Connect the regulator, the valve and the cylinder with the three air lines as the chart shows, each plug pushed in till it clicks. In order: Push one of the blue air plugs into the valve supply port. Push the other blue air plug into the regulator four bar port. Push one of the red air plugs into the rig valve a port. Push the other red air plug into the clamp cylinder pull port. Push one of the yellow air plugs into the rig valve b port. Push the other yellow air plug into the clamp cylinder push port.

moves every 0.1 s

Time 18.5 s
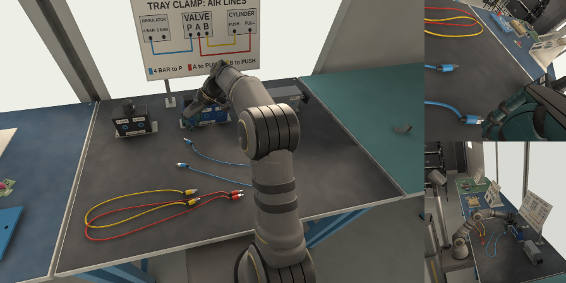C549 R482626373500600500403500474000t512537604i519544606m504544605e523563308 E488549

hold
Rt500503498
hold
hold
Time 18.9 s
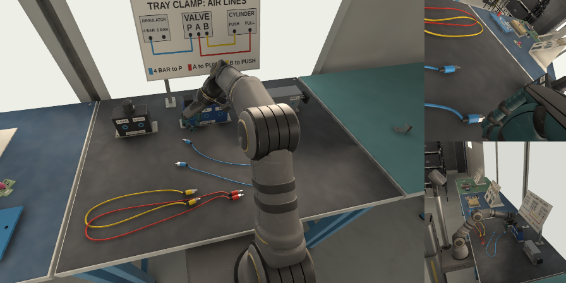C549 R482626373500600500403500474000t512536604i519543606m504544604e523563308 E488549

hold
hold
hold
hold
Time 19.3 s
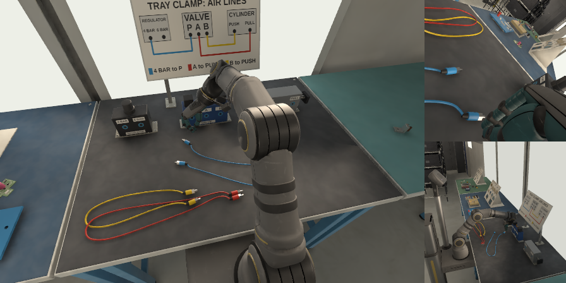C549 R482626373500600500403500474000t512536604i519543606m504544604e523563308 E488549

Rt501504499
Ri499497499
hold
hold
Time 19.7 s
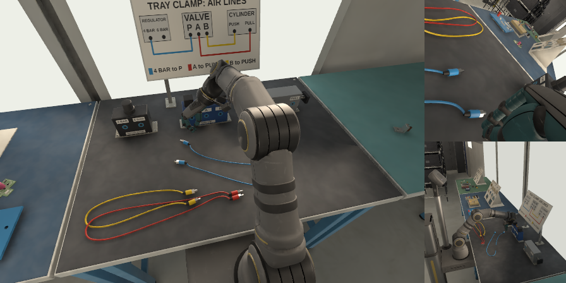C549 R482626373500600500403500474000t512536604i518543606m504544604e523563308 E488549

hold
hold
hold
hold
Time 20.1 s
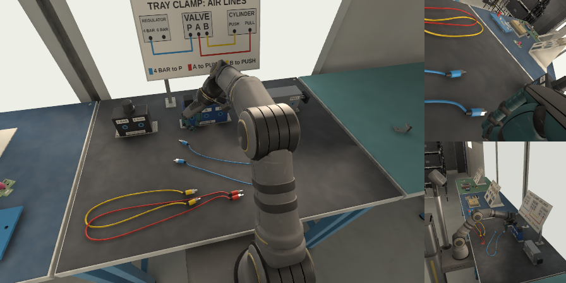C549 R482626373500600500403500474000t512536604i518544606m504544604e523563308 E488549

hold
hold
hold
hold
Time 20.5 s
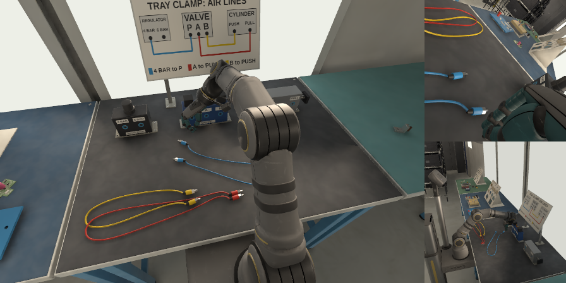C549 R482626373500600500403500474000t512536604i518544606m504544604e523563308 E488549

hold
hold
hold
hold
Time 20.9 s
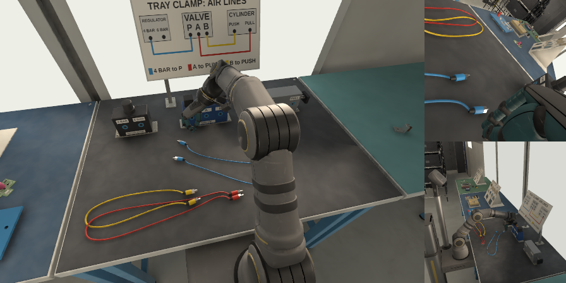C549 R482626373500600500403500474000t512536604i518544606m504544604e523563308 E488549

hold
hold
hold
hold
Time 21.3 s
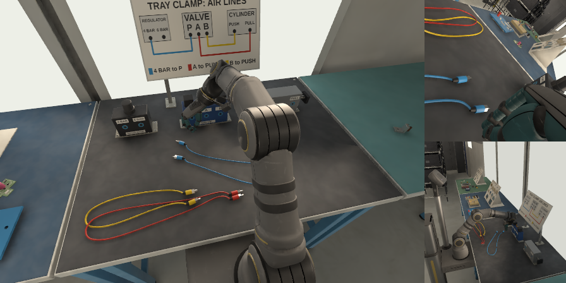C549 R482626373500600500403500474000t512536604i518544606m504544604e523563308 E488549

hold
hold
hold
hold
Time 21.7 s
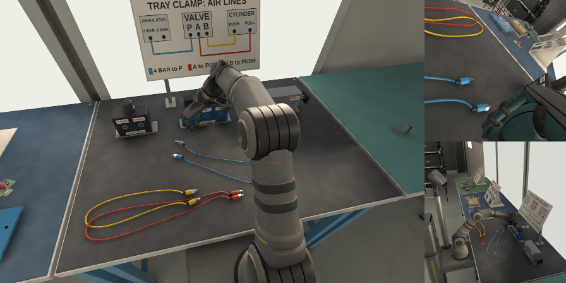C549 R482626373500600500403500474000t512536604i518544606m504544604e523563308 E488549

hold
hold
hold
hold
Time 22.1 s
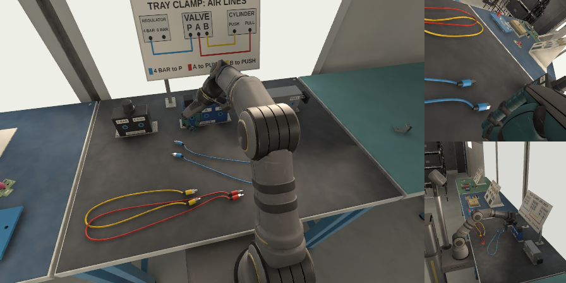C549 R482626373500600500403500474000t512536604i518544606m504544604e523563308 E488549

hold
Rt500503499
hold
hold
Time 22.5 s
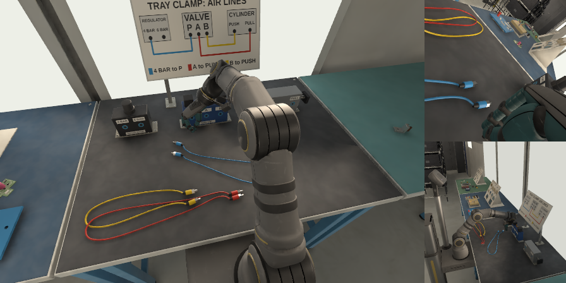C549 R482626373500600500403500474000t512536604i518543606m504544604e523563308 E488549

Ri500498499
hold
hold
hold
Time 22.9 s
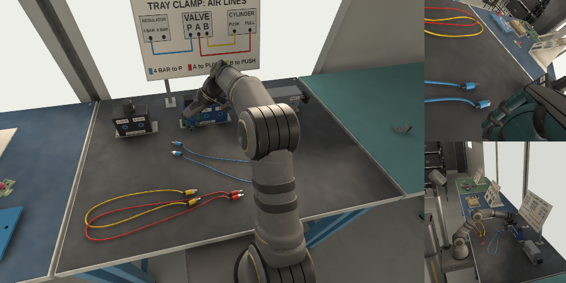C549 R482626373500600500403500474000t512536604i518544606m504544604e523563308 E488549

Ri500497499
hold
hold
Rt501504499
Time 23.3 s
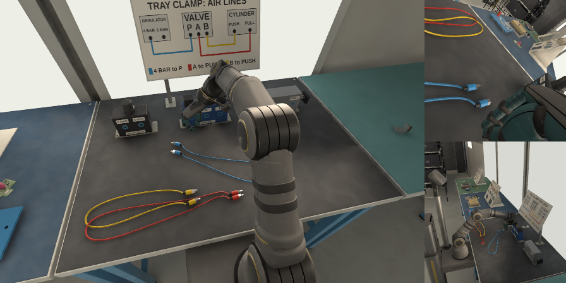C549 R482626373500600500403500474000t512536604i519543605m504544604e523563308 E488549

hold
hold
Ri499497499
hold
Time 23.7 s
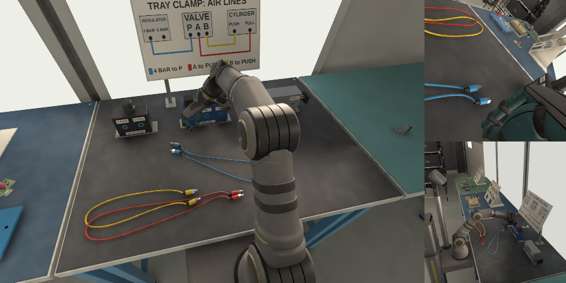C549 R482626373500600500403500474000t512537604i519544606m504544604e523563308 E488549

hold
hold
hold
hold
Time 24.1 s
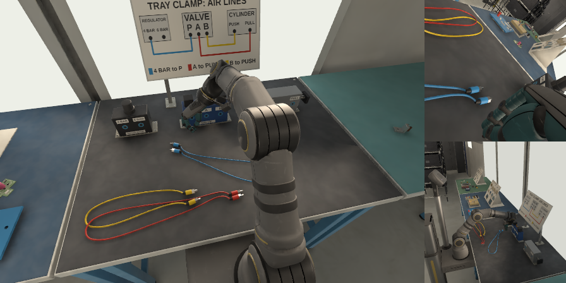C549 R482626373500600500403500474000t512537604i518544606m504544604e523563308 E488549

hold
hold
hold
hold
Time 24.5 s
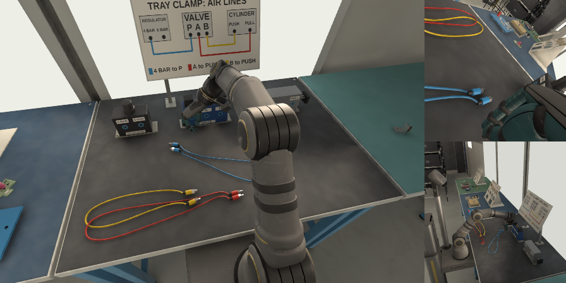C549 R482626373500600500403500474000t512537604i518544606m504544604e523563308 E488549

hold
hold
hold
hold
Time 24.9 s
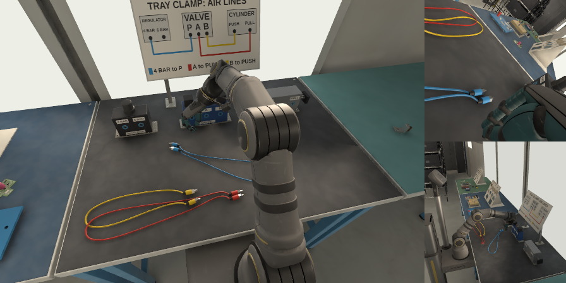C549 R482626373500600500403500474000t512537604i518544606m504544604e523563308 E488549

hold
hold
hold
hold
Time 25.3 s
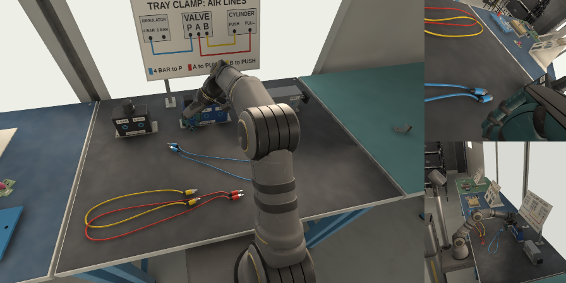C549 R482626373500600500403500474000t512537604i518544606m504544604e523563308 E488549

Ri500497499
hold
hold
hold
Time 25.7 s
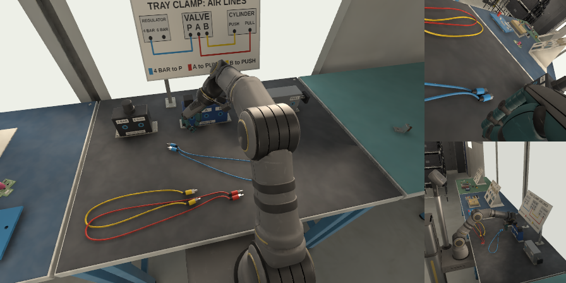C549 R482626373500600500403500474000t512537604i519543606m504544604e523563308 E488549

hold
hold
hold
hold
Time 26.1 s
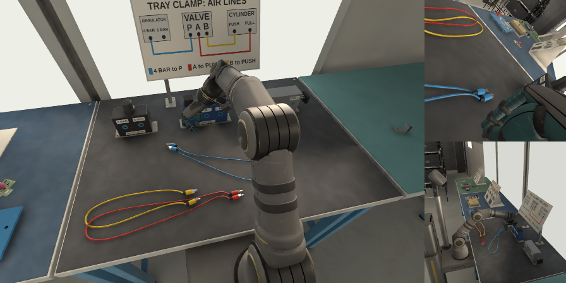C549 R482626373500600500403500474000t512537604i519543606m504544604e523563308 E488549

hold
Ri499497499
hold
hold
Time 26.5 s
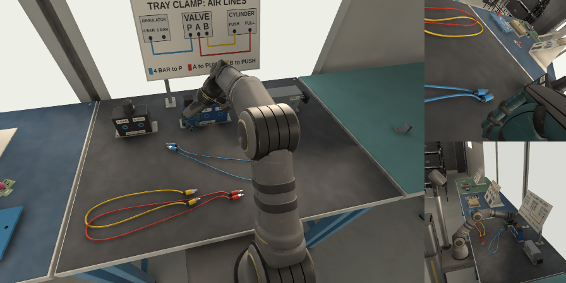C549 R482626373500600500403500474000t512537604i519544606m504544604e523563308 E488549

hold
hold
hold
hold
R502500500500503500500t500502499i500498499
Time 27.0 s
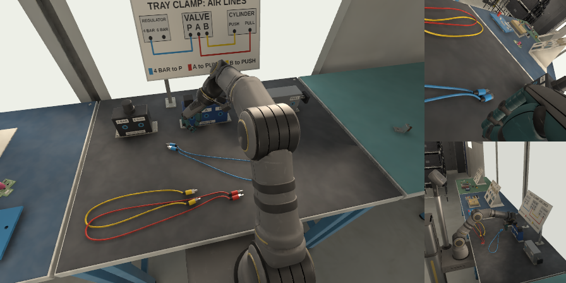C549 R482626373500600500403500474000t512537604i518544606m504544604e523563308 E488549

R505500499500505500500t500495500i500505500m500506501
R507499498500507500500t500485501i501513501m500513501
R509499498500509500500t500482500i500515500m500514500
R513499497500515500500i499513500m500511500
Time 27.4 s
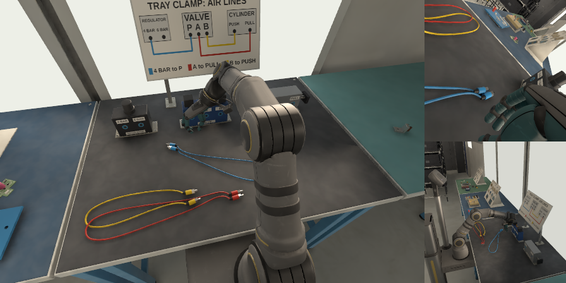C549 R484626373500600500402500482021t512523604i519556606m504556605e523561307 E488549

R518499496500522500500i499507499
R525498494500530500500t501498500i499502499
R531498492500536500500
R534498491500540500500
